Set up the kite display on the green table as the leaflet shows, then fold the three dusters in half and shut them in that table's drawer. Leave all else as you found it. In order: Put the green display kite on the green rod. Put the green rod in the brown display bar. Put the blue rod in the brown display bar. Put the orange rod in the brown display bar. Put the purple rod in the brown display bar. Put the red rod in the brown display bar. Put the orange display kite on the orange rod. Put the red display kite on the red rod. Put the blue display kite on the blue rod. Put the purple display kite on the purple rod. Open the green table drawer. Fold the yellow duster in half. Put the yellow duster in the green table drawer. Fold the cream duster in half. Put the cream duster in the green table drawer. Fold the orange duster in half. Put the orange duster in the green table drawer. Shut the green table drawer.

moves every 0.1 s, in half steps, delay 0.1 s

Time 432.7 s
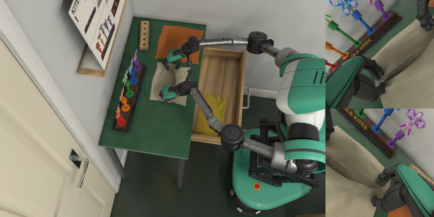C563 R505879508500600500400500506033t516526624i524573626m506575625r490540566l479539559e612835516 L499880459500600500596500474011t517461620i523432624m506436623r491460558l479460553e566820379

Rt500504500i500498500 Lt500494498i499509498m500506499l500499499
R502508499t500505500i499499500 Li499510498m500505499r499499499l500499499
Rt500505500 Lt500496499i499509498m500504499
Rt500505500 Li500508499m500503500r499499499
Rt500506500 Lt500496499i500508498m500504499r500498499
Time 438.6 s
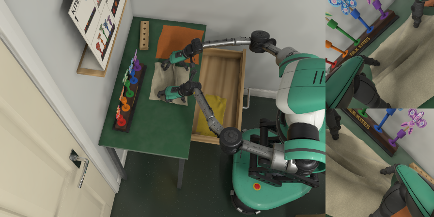C563 R508880506499600500400499506096t515484621i523607624m507620622r491540566l478540559e616836518 L503880458500600500596500474096t515517621i523394624m506381622r490460566l479461560e565820376

R508504499500500500500m500488503 L506504498498500501500t500495502
R508508499m500488503 L506506498t500495502i501500500m500509502
R508508499m500492501 L506506500500500500500m500509501
R508508499m500493501 L506508500t499496501m500508501
R508508499500500500500m500493501 L506508500500500500500m500507501
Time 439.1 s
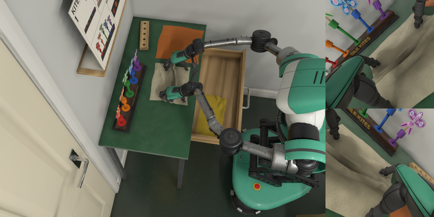C563 R510879506499600500400499506096t514490624i524606624m506610624r491540566l478540559e618836519 L504880458499600500596501474096t515513623i524394624m506392625r490460566l479461560e564820375

R508508499t501497499m500494501 L506508500i499500500m500506501
R510510498t502495499m500494501 L506506500
R508510499t502494498 L506506498
R506510500500500500500t503493498 Lm500506501
Rt503493498
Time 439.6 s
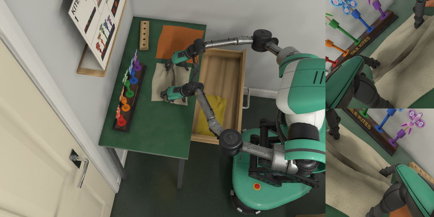C563 R511879505498600500400498506096t514490624i524606624m506606625r491540566l478540559e619836520 L505880458499600500596501474096t515510624i523394624m506394625r490460566l479461560e564820374

Lt500501500m500505502
Lt500502499
Rm500496501 Lm500504501
Lt500503499
L502508499500500500500t500503499m500503501
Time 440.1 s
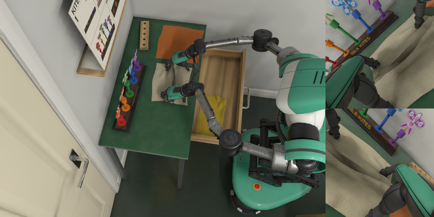C563 R511879506498600500400498506096t516487623i524606624m506607625r491540566l478540559e620836520 L505880458498600500596502474096t515510623i523394624m506395626r490460566l479461560e564820373

Rt501498499
Rm500495502
Lm500502500
Rt500499500 Lt501501499
Rt500500501 Lt501500499
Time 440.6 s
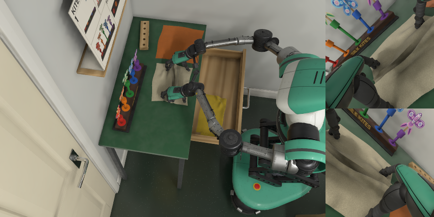C563 R511879506497600501400497506096t516485622i524606624m506607626r491540566l478540559e620836520 L505880458498600500596502474096t515511623i523394624m506395626r490460566l479461560e564820373

Lt501498500m500502500
Rt500501501m499494501 Lt501497501
Rt500502501
Rt500503501 Lm499502501
hold
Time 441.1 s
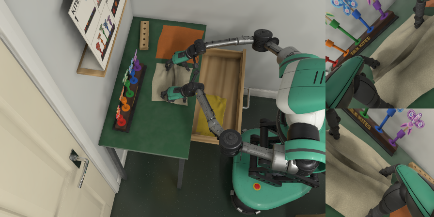C563 R511879505497600501400497506096t516486622i524606624m506607626r491540566l478540559e620836520 L505880458498600500596502474096t515510623i523394624m506394625r490460566l479461560e564820373

Rt500503501 Lt501497501m499502501
Rt499504501
Rm500494500
hold
Rt499504502m500493501 Lt502498500
Lm500502500
Rt499504501m501494501
Rt499505501 Lt501498501
Rm501493501
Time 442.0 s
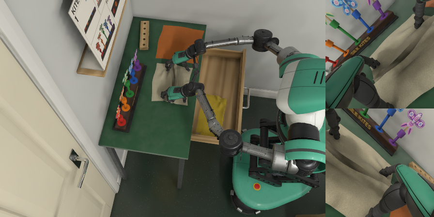C563 R512879505498600500400497506096t515487622i524606624m506607625r491540566l478540559e620836520 L505880458498600500596502473096t516510622i523394624m506394625r490460566l479461560e564820373

Rt499503501
Rt499501500
Rt499499499
Rt499498499
Rt499496498m500494502
Rm500494502
hold
Rt500500501 Lm499501501
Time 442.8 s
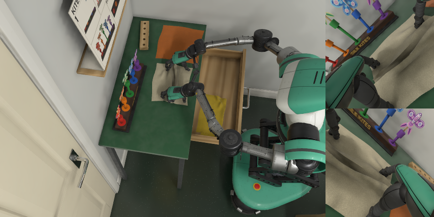C563 R511879505497600501400497506096t514485621i524606624m506606625r491540566l478540559e620836520 L505880458498600500596502474096t515509623i523394624m506394625r490460566l479461560e564820373

Rt501502502
Rt501503502
Rt501504502
Rt501505502
Lm500502500
Rt501505502
Lt502499500
Rt501505501
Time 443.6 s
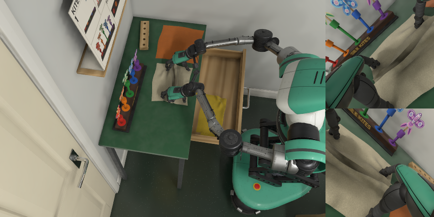C563 R512879506497600501400497506096t515486622i524606624m507607625r491540566l478540559e620836520 L505880458498600500596502473096t515509623i523394624m506394625r490460566l479461560e564820373

Lm500501500
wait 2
Rm499493501
Rt500502501
hold
Rt500502501
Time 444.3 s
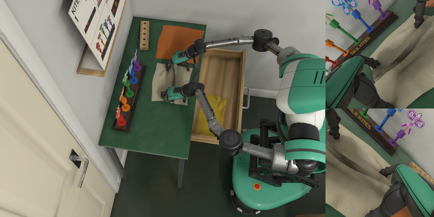C563 R512879505497600501400497506096t515489623i524606624m506606625r491540566l478540559e620836520 L505880458498600500596502473096t516510623i523394624m507394625r490460566l479461560e564820373

hold
Rt500501501
Rm500494500 Lm499502501
Lt501498500
hold
Rt500499500m501497501 Lt501498501
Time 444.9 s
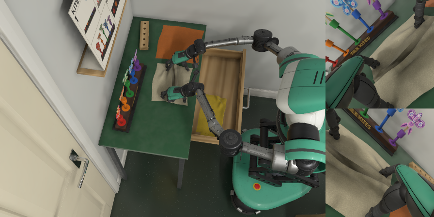C563 R511879505498600500400498506096t515490624i524606624m506603625r491540566l478540559e620836520 L506880458498600500596502473096t516509623i523394624m506394625r490460566l479461560e564820373

Rm501498501 Lt501498501
Rt500498499
Rm500499501
Rm500499501
Rt499498500 Lt501499500
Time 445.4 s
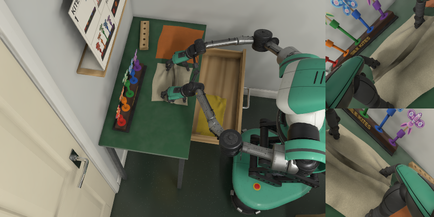C563 R512879505498600500400498506096t515489623i524606624m506604625r491540566l478540559e620836520 L505880458498600500596502473096t516509623i523394624m506394625r490460566l479461560e564820373

Rm500500501
hold
Rt500498499m500501500
Lm500502500
Rm501502500 Lt501498500
hold
Rm501503500 Lt501498501
Lm500502501
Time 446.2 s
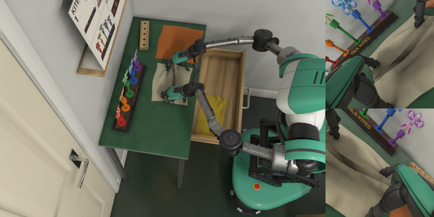C563 R512879506497600501400497506096t515488623i524606624m506604626r491540566l478540559e620836520 L506880458498600500596502473096t516509622i523394624m506393625r490460566l479461560e564820373

Rm500503500
Rm500504499
Rt500498499
Lt501499500
Rm500504500
Rm500505500
hold
Lm500502500
Rt500499499m500505500
hold
Rt500498499m500506500
Rt500497499 Lt500498500
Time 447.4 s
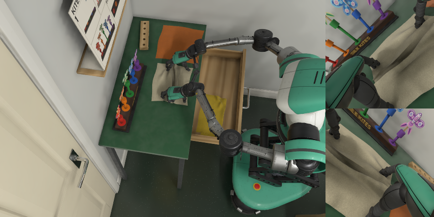C563 R512879505497600501400497506096t515487622i524606624m506605625r491540566l478540559e620836520 L505880458498600500596502474096t516509623i523394624m506394625r490460566l479461560e564820373

hold
hold
Rm500506499 Lt500498501
Rt500502502
Rt500503502
Rt500504502m500506499
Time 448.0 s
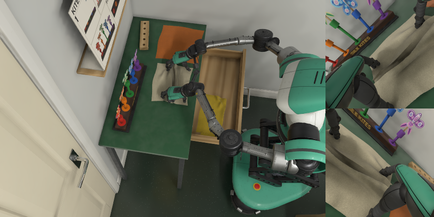C563 R512879505497600501400497506096t515484621i524606624m506606625r491540566l478540559e620836520 L506880458498600500596502474096t515509623i523394624m506393625r490460566l479461560e564820373

Lt501499500
Rt500505502
hold
Rt501506502
Rm501505499
Rt501506502 Lm499503501
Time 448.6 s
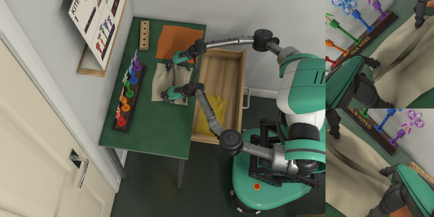C563 R512879505497600501400497506096t515486622i524606624m506607625r491540566l478540559e620836520 L506880458498600500596502474096t516509623i523394624m506393625r490460566l479461560e564820373

hold
Rt500506502
Rm500503500
hold
Rm500502500
Rm500502500
hold
Rm500501500
Lm500503500
hold
Rm500501501
Rm500500501 Lm500502501
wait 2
Rt501504501
hold
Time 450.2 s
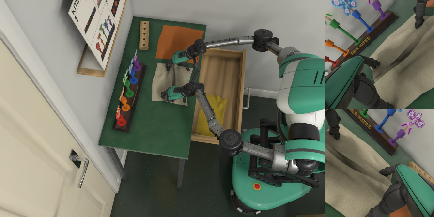C563 R512879505498600501400498506096t515488623i524606624m506607626r491540566l478540559e620836520 L506880458498600500596502474096t516509623i523394624m506394625r490460566l479461560e564820373

hold
Rm500499500
hold
Rt500504501
hold
Lm500501500
hold
Lt500499500
hold
Rt500504501
hold
Rm500498500
hold
hold
Rt501504501m500498501
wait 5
Rt501505501m500497501
Rt501504501
hold
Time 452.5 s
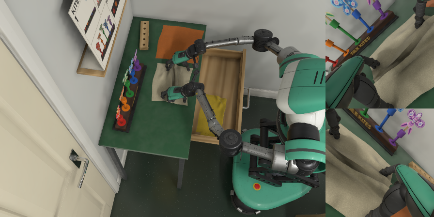C563 R512879505498600501400498506096t515489623i524606624m506607625r491540566l478540559e620836520 L506880458498600500596502474096t515509622i523394624m506394625r490460566l479461560e564820373

Rt500503500
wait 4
Rt500503501m500497501
hold
hold
Rt501503501
Rt501502500
hold
hold
Rt500503501
hold
hold
Rm500497501 Lm500500501
Rt500502501
hold
Rt500502500
hold
hold
hold
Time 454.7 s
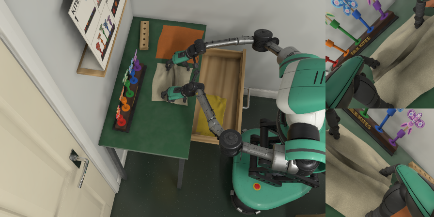C563 R512879505497600501400497506096t515490623i524606624m506606625r491540566l478540559e620836520 L506880458498600500596502474096t515509622i523394624m506394626r490460566l479461560e564820373

Rt500502501 Lm500500499
hold
hold
hold
Rt500502500
hold
hold
Lm500501501
Lt501499500
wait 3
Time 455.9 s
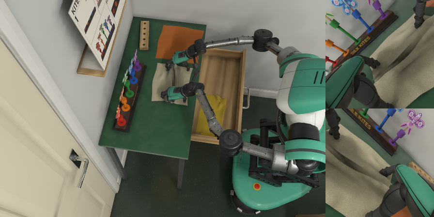C563 R512879505497600501400497506096t515490623i524606624m506606625r491540566l478540559e620836520 L506880458498600500596502474096t515509622i523394624m506394625r490460566l479461560e564820373

hold
Rm501497500
hold
hold
hold
Rm500497501
hold
hold
hold
hold
hold
hold
hold
hold
hold
Rm500497502
hold
hold
Rm500497501
hold
Rm500497500
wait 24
Lt501499500
hold
hold
hold
hold
hold
Rm501498500 Lt502499501
hold
hold
Rm500497501
hold
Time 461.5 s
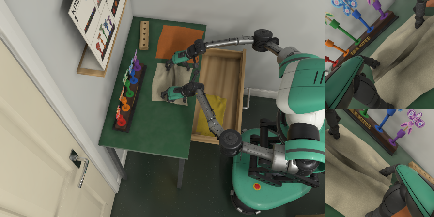C563 R512879505498600501400498506096t516490623i524606624m506607625r491540566l478540559e620836520 L505880458498600500596502474096t516510623i523394624m506394625r490460566l479461560e564820373

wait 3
Lt501498500
hold
Lt501499500
hold
Rm500497501
Lm500500499
hold
hold
Lt502499500
Lm500500501
hold
hold
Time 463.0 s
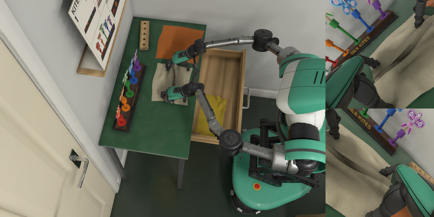C563 R512879505497600501400497506096t515490622i524606624m506606625r491540566l478540559e620836520 L506880458499600500596501474096t516509622i523394624m506393624r490460566l479461560e564820373

hold
Rt499502500
hold
hold
Rm500497502
Lm499501501
hold
Rt500501501
Rm501497500
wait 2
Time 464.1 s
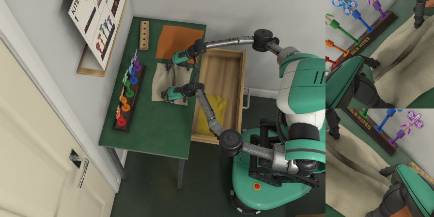C563 R512879505497600501400497506096t515491623i524606624m506606626r491540566l478540559e620836520 L506880458498600500596502473096t516509622i523394624m506394626r490460566l479461560e564820373

Rt500501500
Rm500498500
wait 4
R500494500 L498492501m500500499
R500480500t501501500 L498478501
R500466500t500500501 L500466500t499501501
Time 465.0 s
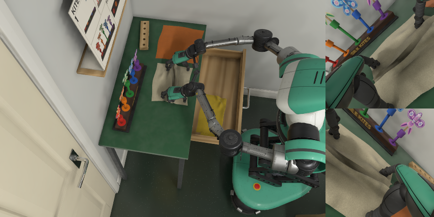C563 R512879505498600500400498506096t515492623i524606624m506606625r491540566l478540559e620836520 L506879458498600500596502473096t517509622i523394624m506394626r490460566l479461560e564820373

R502464499t500497500m500501500 L502464499t498503501
R502476499t500496500m500502500 L502478499
hold
Lm500500501
L500500500
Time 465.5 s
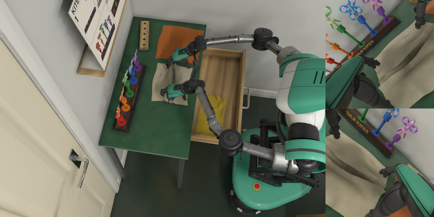C563 R512873505498600500400498506096t515488623i524606624m506606626r491540566l478540559e619834521 L505873458498600500596502474096t516512623i523394624m506394625r490460566l479461560e563818372

Rt500507502i500497501m500498500 Lt499498500i500506501m500504500
R498498501t500511501i500492501m500492500 L500498500t499492501i500512501m500510500
R496500502t500512501i500489501m500489500 Lt500488501i500515501m500512500
R494500502t499511500i500488500m500489500 L498500501t500486501i500512500m500512500
R496500502t499511500i500489500m500489500 Lt500487500i500512500m500512500
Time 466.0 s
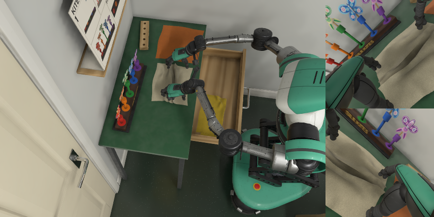C563 R511873506498600500400498506085t516498625i524597626m506599626r491540566l478540559e619834521 L505873458498600500596502474085t515504624i523406625m506403625r490460566l479461560e563817372

R496500502t500511500i500489500m500488500 L498500501t500488500i500512500m500512500
R496500502t500512500i500489500m500488500 L498500501t500488500i500512500m500512500
R494500500t500511500i500489500m500488500 L498498501t500488500i500505500m500512500
R494500500499500498500t500510500i500488500m500488500 L497498499t500492500i500505500m500505500
R496500502t500509500i500488500m500487500 L497498499t500498500m500504500
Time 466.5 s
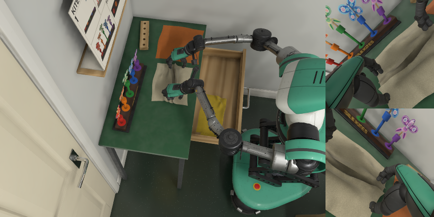C563 R510873506498600500400498506050t515515625i524580626m506581626r491540566l478540559e618834520 L505873458498600500596502474048t515485625i523423625m506422625r490460566l479461560e563818373

R496498502t500509500i500494500m500489500 L497500499i500501500
R496498502t500503500i500494500m500494500 L498500501t500495499i500503499m500505499r500500499l500500499
R494498502t500504500m500497500 L498500501499500498500t500498500i501500500m500501500r500500499l501500500
R494500502t500503499i500497499m500498499 L498498501t500495500i500503500m500502500
R496500502t501510498i499495499m500495498r499500498l501500499 Lt500501500i500499500m500499500r500500501l500500501
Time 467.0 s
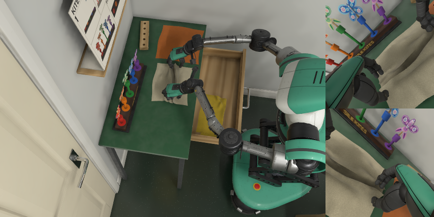C563 R509873507499600500400499506028t515525625i524568626m506567626r491540566l478540559e616834519 L504873458499600500596501474038t515480624i523427625m506427625r490460566l479461559e563818374

R496500502t500502500i500499500m500500499r499500500l500499501 L498498501
R496500502i500501500m500501500r500500501
R496500502 L498500501
R494500502499498498500t500498500i500501500m500501501 L497500499
R494498502 L497498499
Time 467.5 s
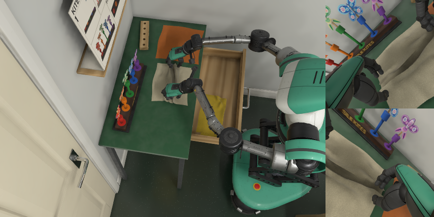C563 R507873507499600500400499506022t515529624i524565625m506565625r490540566l478539560e615834518 L503873458499600500596501474039t515480624i523426625m506426625r490460567l479461560e564817374

R496498502 L497498499
L498498501
hold
hold
hold
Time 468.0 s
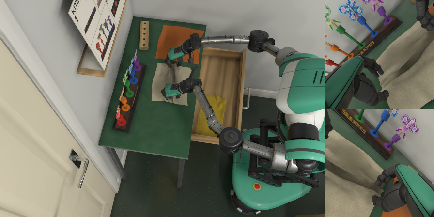C563 R507873508500600500400500505023t515528624i524566625m506566625r490540566l478539560e614834518 L503873458499600500596501474039t515480624i523426625m506426625r490460567l479461560e564817375

R500506500 L502508499
R500514500 L502516499
R499518498 L500520500
R500516500 L500518500
R502516499 L500518500
R502516499 L500516500
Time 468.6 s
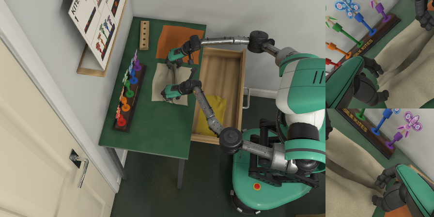C563 R506876508500600500400500505023t515528624i524566625m506566625r490540566l478539560e614835517 L503876458499600500596501474039t515480624i523426625m506426625r490460567l479461560e564819375

R500510500 L500510500
hold
hold
L502500499
hold
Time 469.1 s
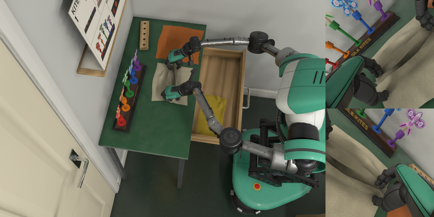C563 R506878508500600500400500505023t515528624i524566625m506565625r490540566l478539560e614836517 L503879458499600500596501474039t515480624i523426625m506426625r490460567l479461560e565820375

hold
R500502500m500501500 L500502500
R500504500 L500504500
R502506499 L500504500
L500504500
hold
